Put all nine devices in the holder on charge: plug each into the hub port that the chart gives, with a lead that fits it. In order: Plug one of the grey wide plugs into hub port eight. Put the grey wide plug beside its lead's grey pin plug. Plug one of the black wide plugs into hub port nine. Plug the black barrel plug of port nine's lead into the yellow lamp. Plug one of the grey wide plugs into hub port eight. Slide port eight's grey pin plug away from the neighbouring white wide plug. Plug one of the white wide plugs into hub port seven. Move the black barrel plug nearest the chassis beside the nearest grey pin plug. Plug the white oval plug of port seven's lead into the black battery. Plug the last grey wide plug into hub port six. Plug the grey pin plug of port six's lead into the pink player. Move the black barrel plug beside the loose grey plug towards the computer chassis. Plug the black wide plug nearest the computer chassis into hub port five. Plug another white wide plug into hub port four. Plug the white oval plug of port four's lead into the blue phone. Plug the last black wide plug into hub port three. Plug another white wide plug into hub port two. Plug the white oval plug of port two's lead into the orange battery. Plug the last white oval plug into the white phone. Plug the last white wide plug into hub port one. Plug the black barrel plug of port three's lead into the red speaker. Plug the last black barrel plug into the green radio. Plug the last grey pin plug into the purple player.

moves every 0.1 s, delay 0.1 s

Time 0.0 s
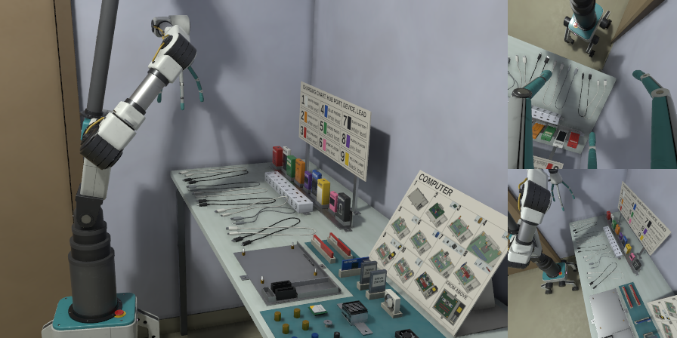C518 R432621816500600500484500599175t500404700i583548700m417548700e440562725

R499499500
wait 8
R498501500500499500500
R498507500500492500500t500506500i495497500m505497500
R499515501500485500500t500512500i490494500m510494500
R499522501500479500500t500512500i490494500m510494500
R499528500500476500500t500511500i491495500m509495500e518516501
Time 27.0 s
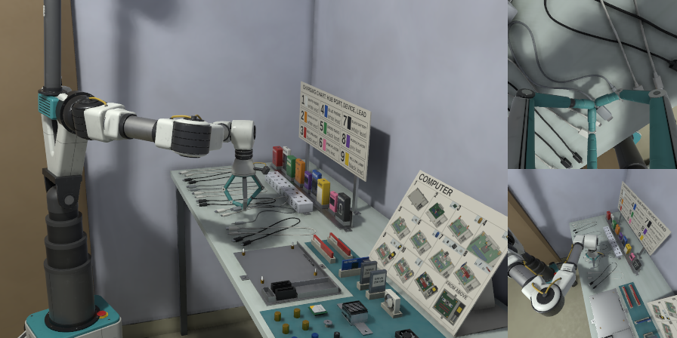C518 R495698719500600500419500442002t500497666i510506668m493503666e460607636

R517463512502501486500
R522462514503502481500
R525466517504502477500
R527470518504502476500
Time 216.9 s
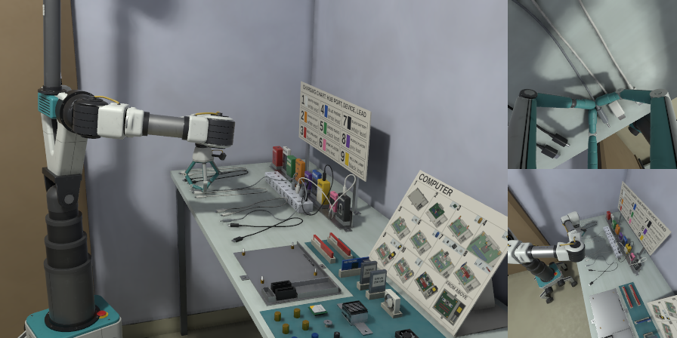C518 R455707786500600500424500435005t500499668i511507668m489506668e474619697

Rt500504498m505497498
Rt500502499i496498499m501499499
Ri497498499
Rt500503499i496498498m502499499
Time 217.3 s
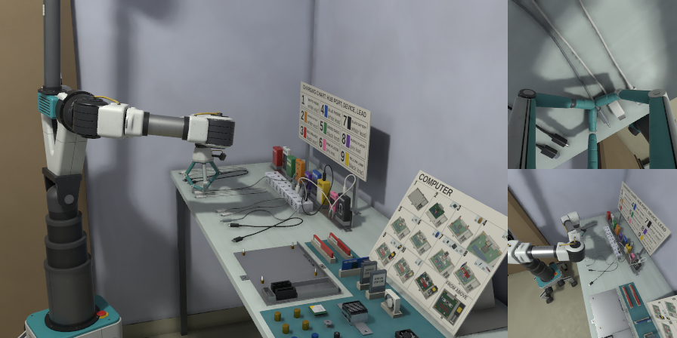C518 R455707786500600500424500435001t500499667i509506667m493504667e474619697

Ri495497498
Rt500504498m503498498
R499500500i494496497m504498498
Rm504497498
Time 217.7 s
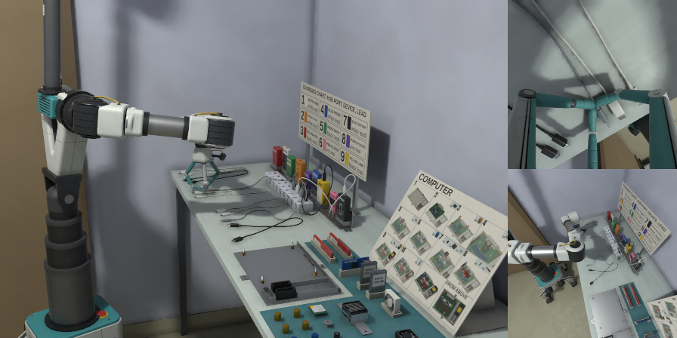C518 R455707786500600500424500435002t500499667i509506667m492505666e474619697

Rt500504497
hold
hold
R499495500
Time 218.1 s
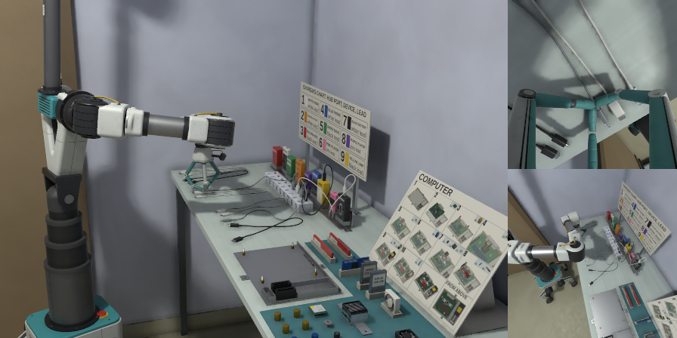C518 R455707786500600500424500435001t500499667i509506667m493504666e474619697

R499491500
R499485501t500504498m503498498
R499481501t500502499i496498499m501499499
R499477501i497498499
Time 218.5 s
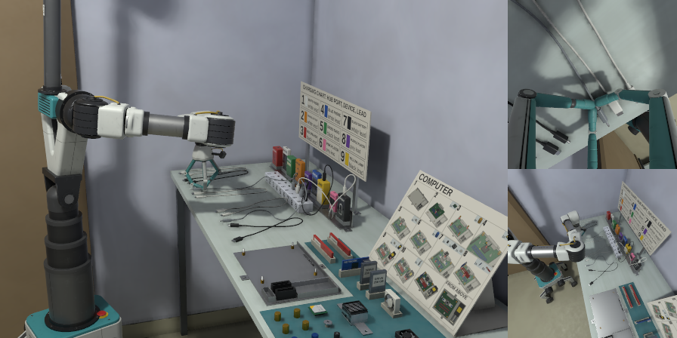C518 R455705786500600500424500435001t500499667i509506667m493504666e474618697

R499476500
R499481500
hold
hold
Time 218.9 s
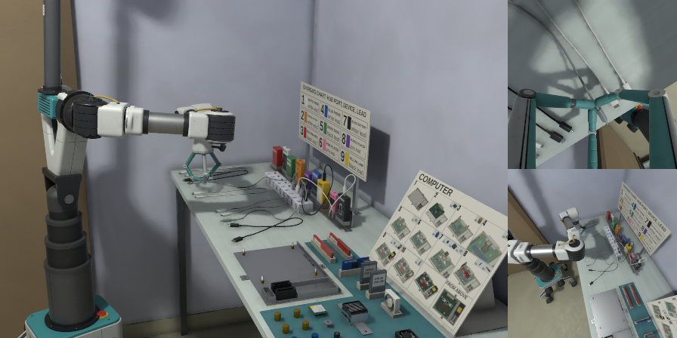C518 R455698786500600500424500435002t500498667i509505667m492504666e474615696

hold
hold
R502486495
R507473489
R513457482
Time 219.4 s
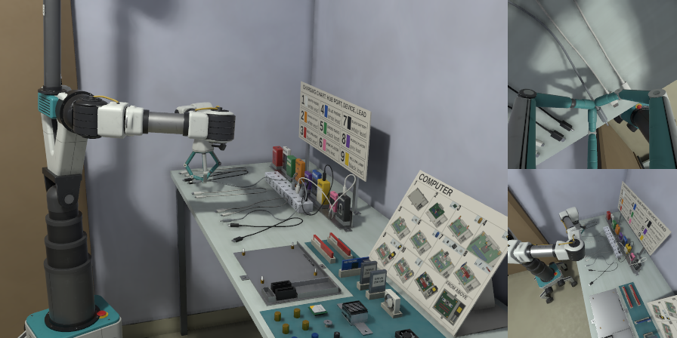C518 R455697786500600500424500435002t500498667i509505667m492504666e474614696

R517448478e502473472
R520443474e501471468
R522441472e499470468
R524442468
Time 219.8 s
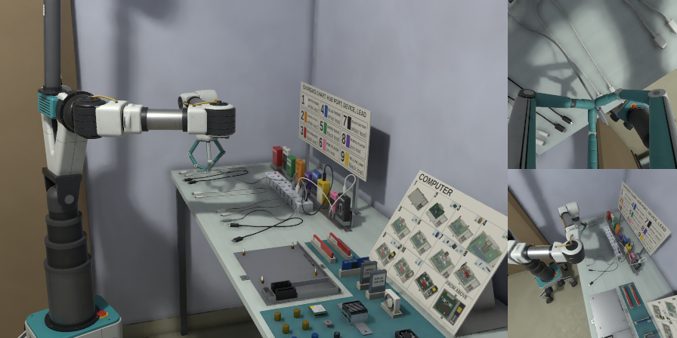C518 R461682779500600501424501435002t500498667i509505667m492504666e475606688

R525444465500500499500
R526448462501500496500
R528451460502499492500
R529455458503499488500
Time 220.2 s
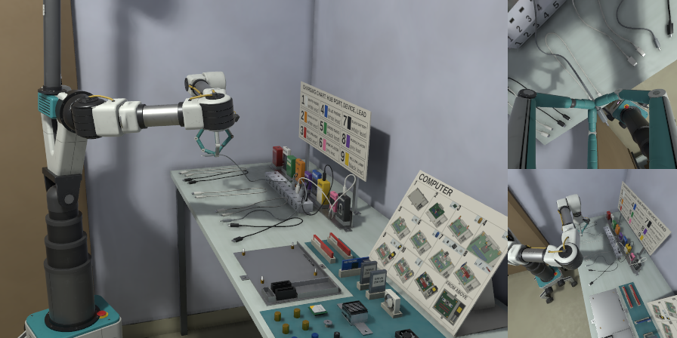C518 R469664768501600502424502435002t500498667i509505667m492504666e474598676

R530457456503499486500
R532461454504498484500e484492446
R533463453504498484500
R534466452505498483500
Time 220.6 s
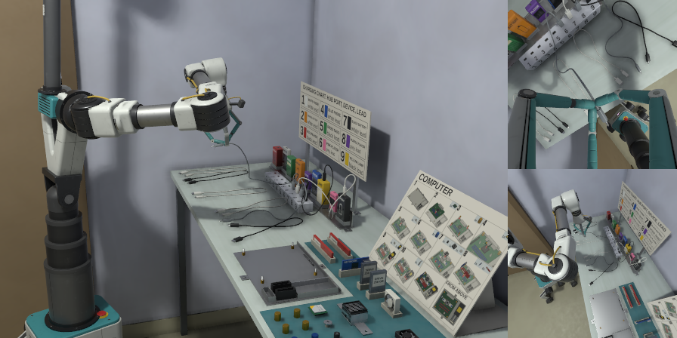C518 R481650754516599506426515434002t500498667i509505667m492504666e470595660

R535469452505499482500
R537472452505499481500
R539474452505498480500
R541477453505498479500
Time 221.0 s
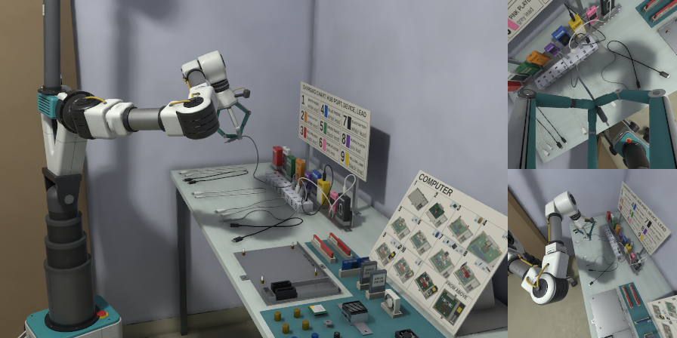C518 R494640739534593512433533434002t500498667i509505667m492504666e463596642

R543480453505498479500
R546484455505499479500
R549489458505499479500
R552496462505499478500
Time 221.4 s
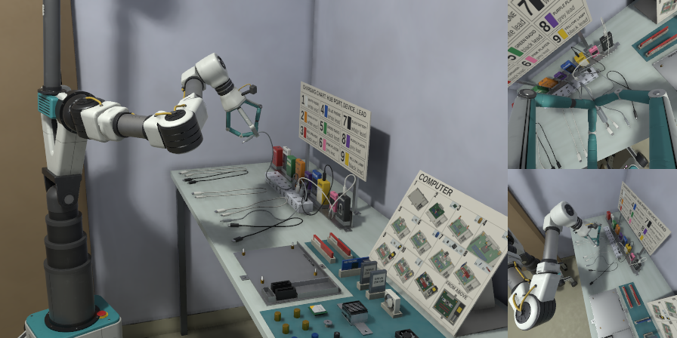C518 R509633724554582518444551435002t500498667i509505667m492504666e452601626

R555502466505498478500i496498498
R558509473505498478500t500503499i496497498m502499499
R559516480505499478500t500504498i495497497m503498498
R560524488505499479500m504498498
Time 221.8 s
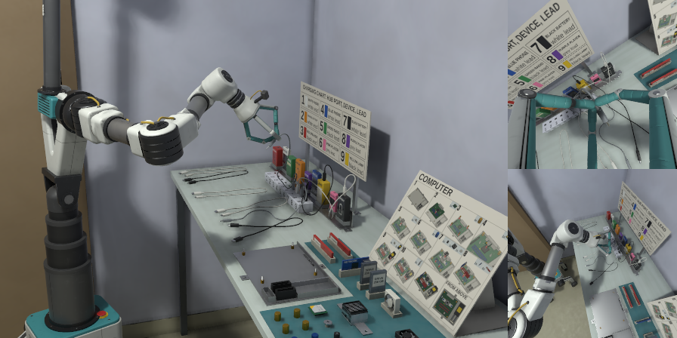C518 R529632713571566523458566438002t500498667i509506667m492504666e441606615

R559530496504499479500t500504497i494496497
R556535504504499480500
R554538512504499481500m504497498
R551541520504498482500
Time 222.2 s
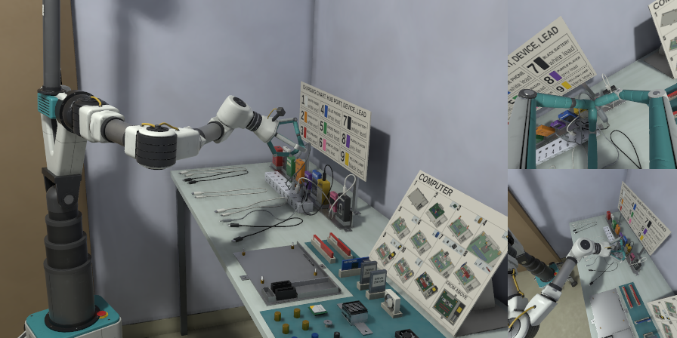C518 R550639710584547526475577441001t500499667i509506667m493505666e440608614

R548542526504498483500e533512533
R544542532504498484500
R541540536504499486500
R535537538t500503498i495497498m502499499
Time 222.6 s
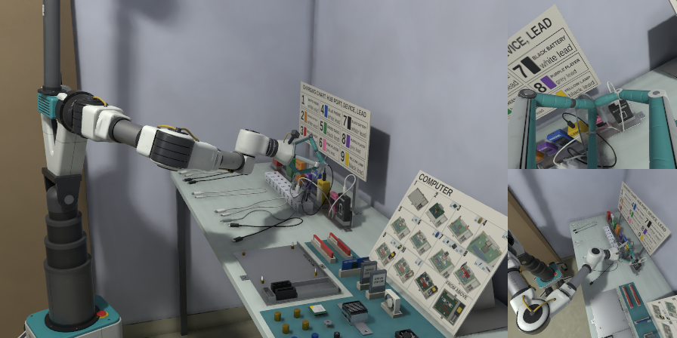C518 R567652717591530529491583444001t500499667i509505667m493504666e450612623

R530533537501499495500t500503499i496497498
R523524531t500502499i497498499m501499500
R516517523
R509509514i496498498
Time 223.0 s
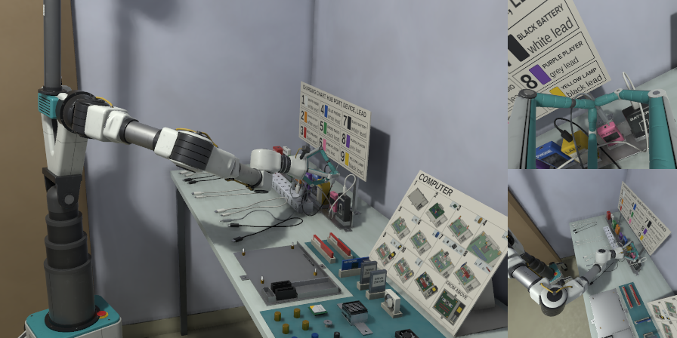C518 R579663728593522530498584446001t500499667i509505668m493505667e460617638

hold
hold
hold
hold
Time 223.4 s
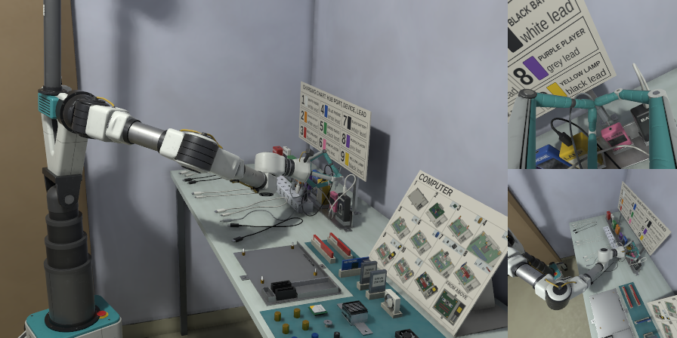C518 R582666732593522530498584446002t500498667i509506668m492504667e462619642

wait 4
R498497500
hold
hold
R498497500501500500500
R497499499503501499500
R496500498504501499500
R495502498
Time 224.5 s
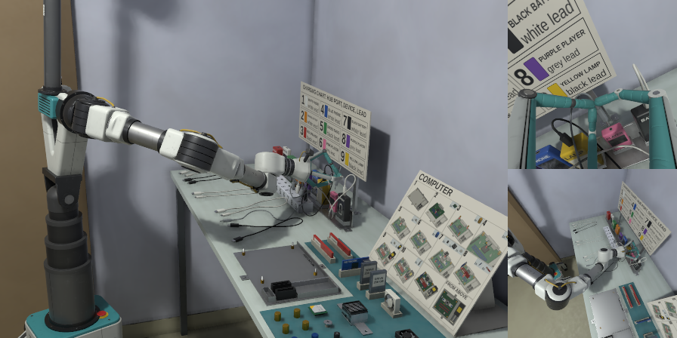C518 R581666732593521530498585447002t500498667i509506668m492504667e462619642

R496502499502500499500
R498503501
R500503502
R501502503
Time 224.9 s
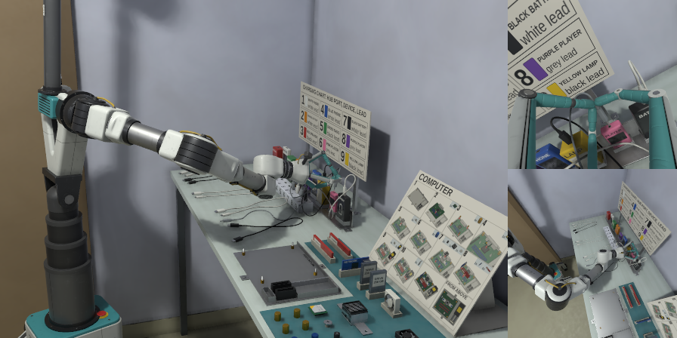C518 R581667731593519530498586449002t500498667i509506668m492504667e462620641

R501502502
R501502502
R501503502
R500502502
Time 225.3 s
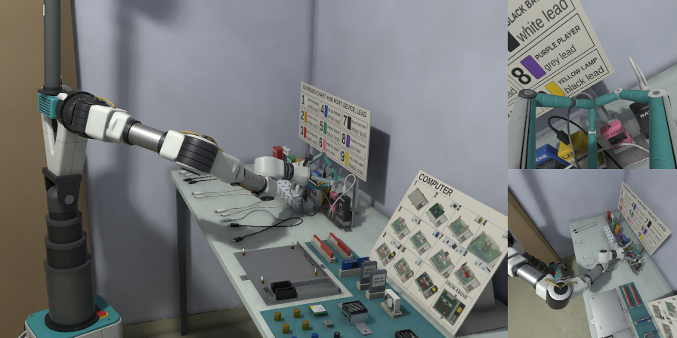C518 R581668732593519530499586449002t500499667i509506668m492504667e463621643

R499501501
R498501500
R498501500
hold
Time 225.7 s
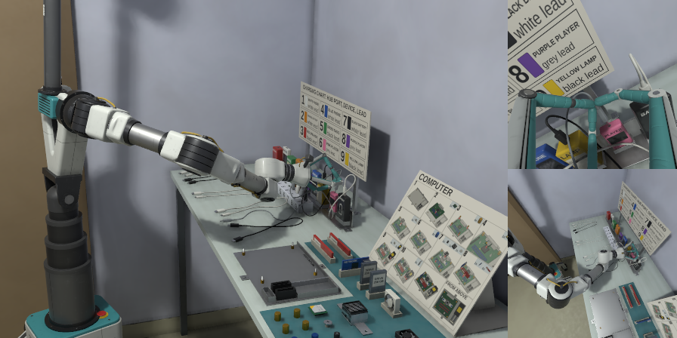C518 R582669732593519530499586449002t500499667i509506668m492504667e463622643

R498500500
Rm502499499
Rt500503498
Rt500504498i495497497m503499498
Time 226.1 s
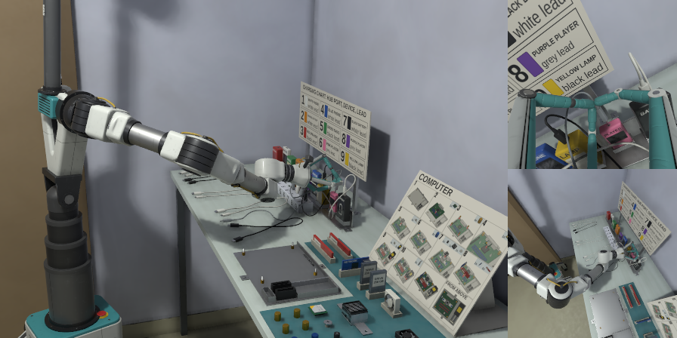C518 R582670732593519530499586449002t500498667i509505668m492504667e463622643

Ri494497497m504498498
R497500500499502504500
R495500500498503508500t500505497
R494500499497504511500
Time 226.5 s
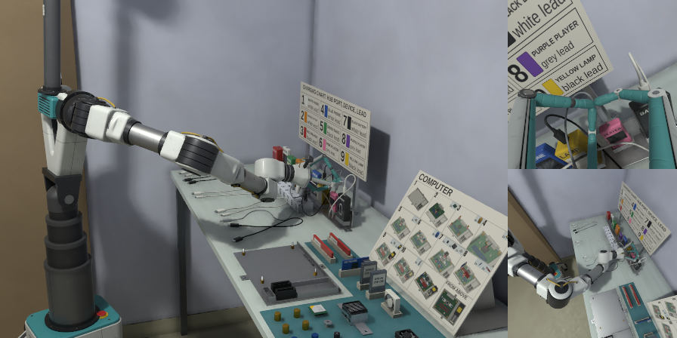C518 R582670732593520530498586449001t500498668i509505668m493504667e463622643

R493501499497504512500
R493502499497504512500e504486504
R494502499496505513500e504486505
R494503499496505513500i493497496e505487507
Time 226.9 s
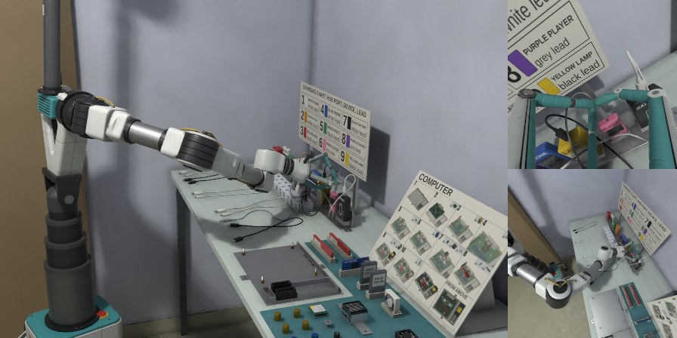C518 R580671731591532525485584447001t500498667i509505668m493504667e463618643

R495504500496504513500m504498497
R496506499497503509500
R496507499
R497508499m504498498
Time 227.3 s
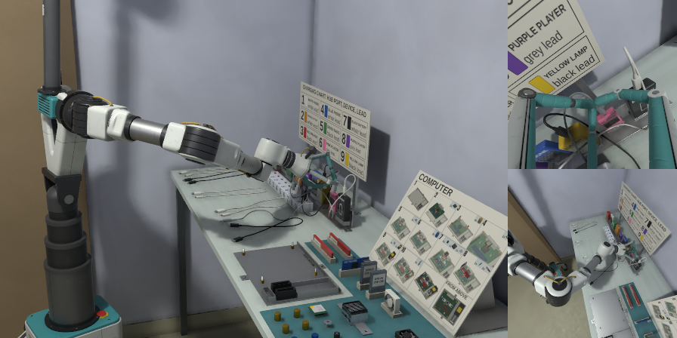C518 R579672731587545520472579445001t500498667i509504668m493504666e465614645

R498509499
R498511499
R498512499
R498513499
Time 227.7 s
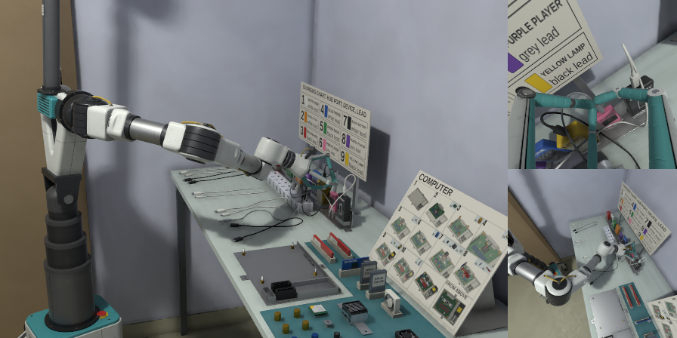C518 R578674730587546519470578445002t500498667i511502668m493504666e465614646

R499513499
R499514499
R499512499
hold
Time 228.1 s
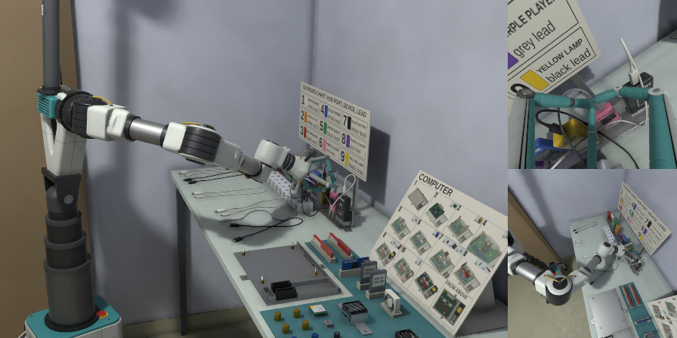C518 R578676730587546519470578445004t500497668i513501668m493503666e465615646

hold
hold
R499503500t500506497i491499496m503499498
R499499500t500498499i495502498m499502500
Rt500489499i501505499m494505501
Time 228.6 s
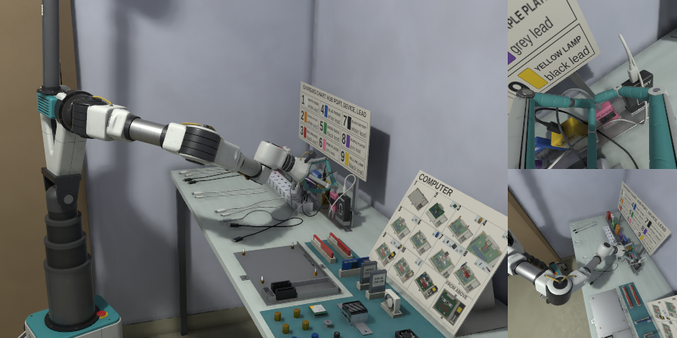C518 R578677730586547519470578444004t500497668i514501668m493503666e465615646

R498498500t500486500i503506500m492505502
Rt500486501i504507500m493504501
R497497500t500494501i503508502
Rt500499500i500504500
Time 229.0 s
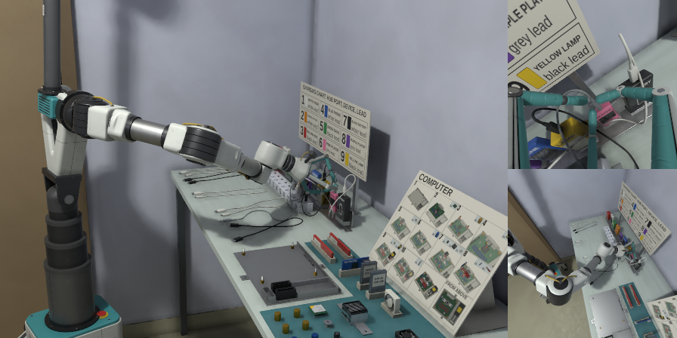C518 R578677730586547519470577444021t500483667i516506667m486508667e465615646

R496495500i499501500
R495495500t500501500
R493494499
R492494499
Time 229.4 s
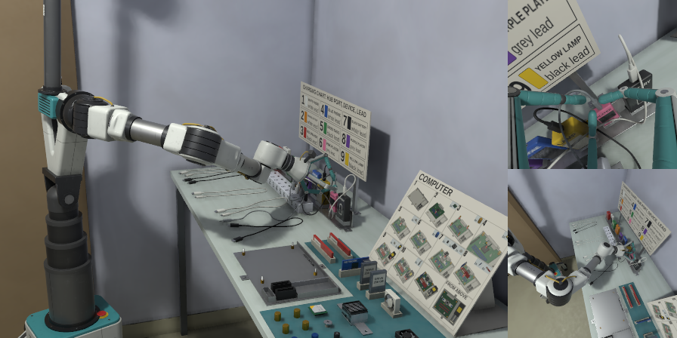C518 R577677730586547519470578445024t500482667i516509667m485509667e465615645

R490493498
R487492498
R485491497
R484491497
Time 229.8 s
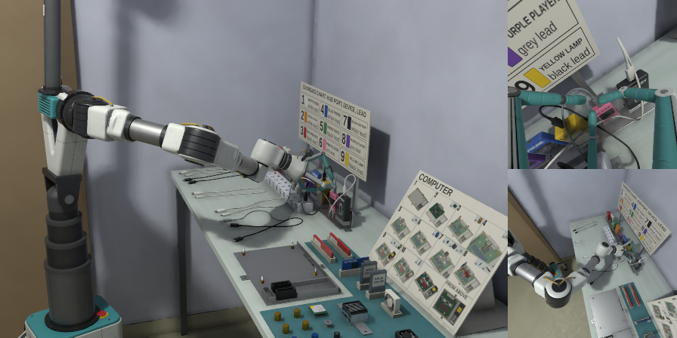C518 R575675730586547519470578445024t500482668i516509667m485509667e464614643

R483489496
R482484496
R480477495
R471474491499500504500
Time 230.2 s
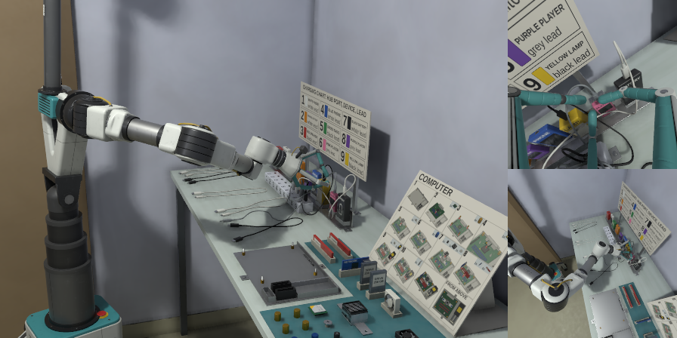C518 R570672729586547519470578445024t500482668i516509667m485509667e462613640

R460476488499500509500
R455483486501503514500
R456491487504506518500
R461498489507509520500
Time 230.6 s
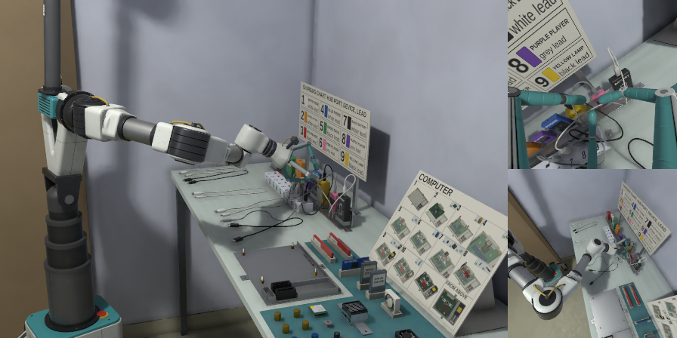C518 R559665725583553518464575445024t500482668i516509667m485509667e457610632

R464503490508510521500
R467504491508511521500
R469506491508512521500
R471506492507513520500
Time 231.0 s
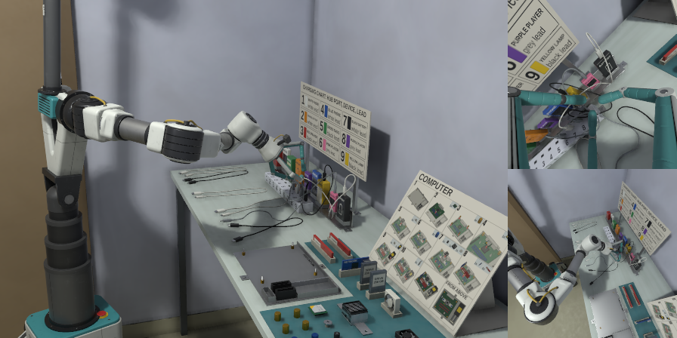C518 R546667721571569516443569456024t500482668i516509667m485509667e454608628

R472507492507514520500
R473507492506515519500
R474508492506515519500
R474509493505516519500e502494502
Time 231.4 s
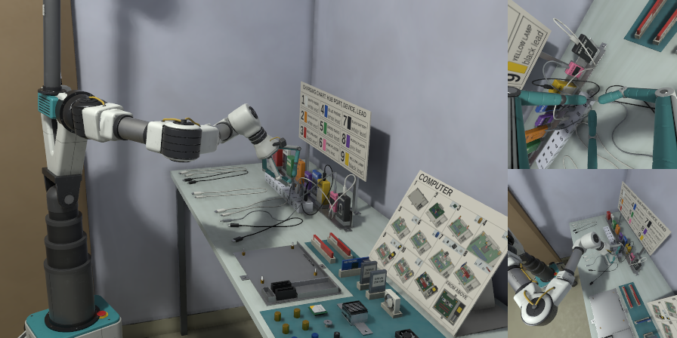C518 R537670718556582513423557472024t500482668i516509667m485509667e454607628

R475510493504516519500e503493504
R475510493503517519500
R475511493503517518500
R475512492502518518500
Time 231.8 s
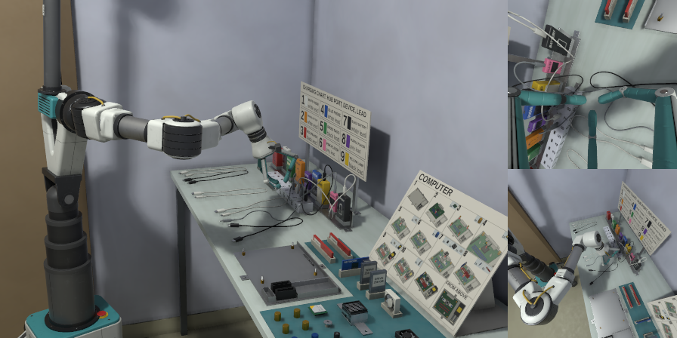C518 R528674716540591509409541490024t500482668i516509667m485509667e455605628

R475513493502518517500
R474514493501518517500
R474515492500518517500
R473517492499519517500
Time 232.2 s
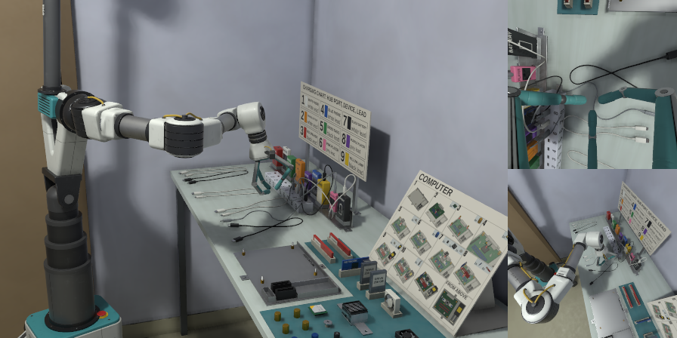C518 R519680713523597505403522510024t500482668i516509667m485509667e455605630

R473519491499519516500
R471523491499519514500
R471526490499518510500
R475526491499513507500
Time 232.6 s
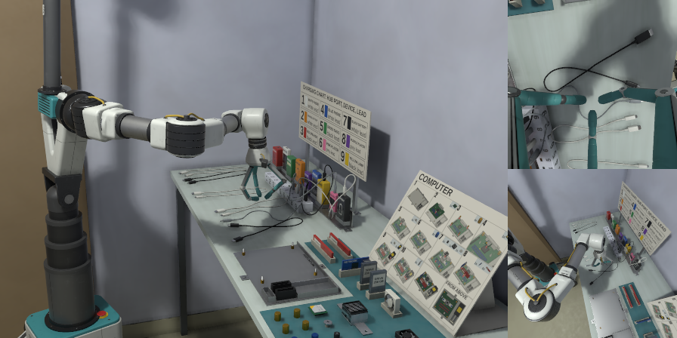C518 R509686710506600501405505531024t500482668i516509667m485509667e456605631

R481523492499508503500
R489515495
hold
R497502500500500500500
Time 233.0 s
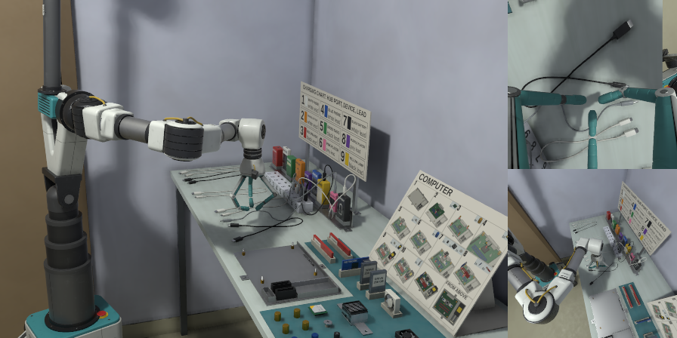C518 R502694707500600500409500542024t500482668i516509667m485509667e455607629

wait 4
R499498500
hold
hold
R499499500
hold
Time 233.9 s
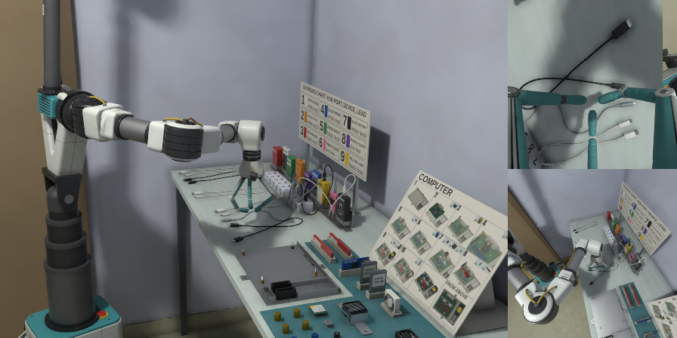C518 R502695707500600500409500542024t500482668i516509667m485509667e455607629

hold
R494501496
R488504492
R481508486
R478512483500501500500
R479517484
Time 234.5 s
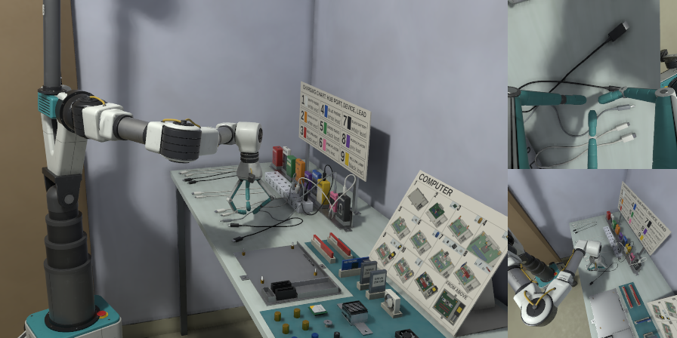C518 R499697705500600500409500542024t500482668i516509667m485509667e453608626

R483520488
R488520493
R493517496
R496513498
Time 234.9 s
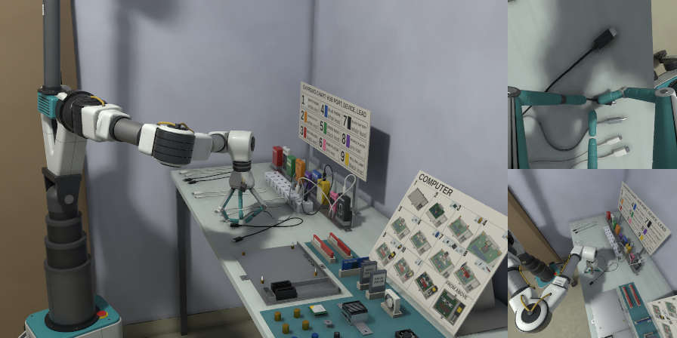C518 R494703700500600500410500543024t500482668i516509667m485509667e449609622

R498509499
R499505500
R499503501
hold
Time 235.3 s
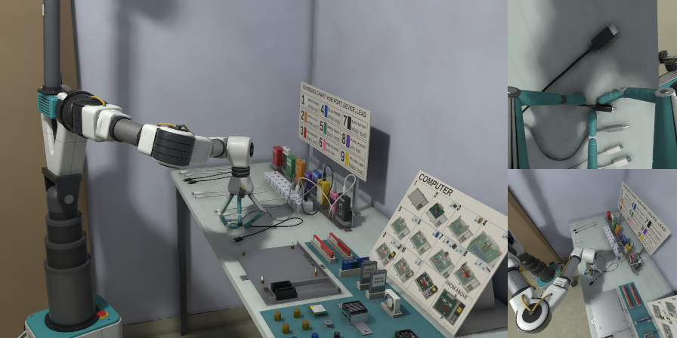C518 R493707700500600500410500543024t500482668i516509667m485509667e449610622

hold
Rt500502500i498499500m502499500
Rt500504500i496498500m504497500
Ri496498500
